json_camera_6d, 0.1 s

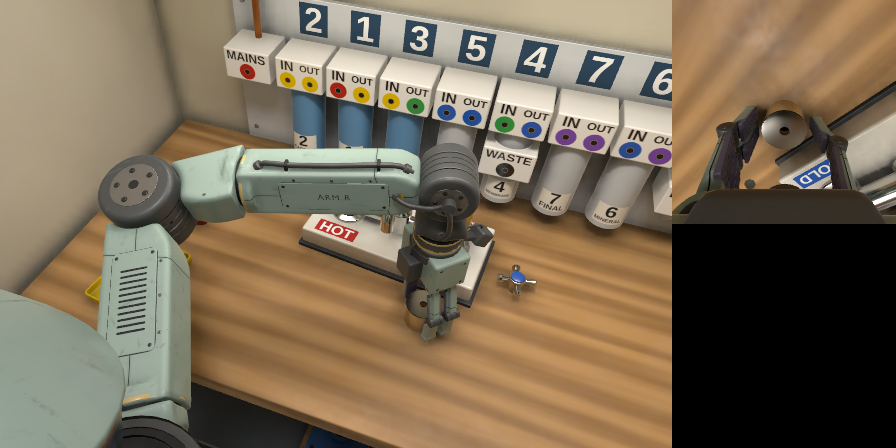R 128 124 800, 0 69 72, -40 -66 63, 66. Camera 689, 1 -69 -72
{"arm": {"position": [0.128, 0.124, 0.800], "rotation": [-0.915, 0.288, -0.282, -0.403, -0.660, 0.634], "gripper": 0.066}}

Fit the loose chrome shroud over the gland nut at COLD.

{"arm": {"position": [0.128, 0.124, 0.800], "rotation": [-0.915, 0.287, -0.282, -0.402, -0.660, 0.634], "gripper": 0.026}}
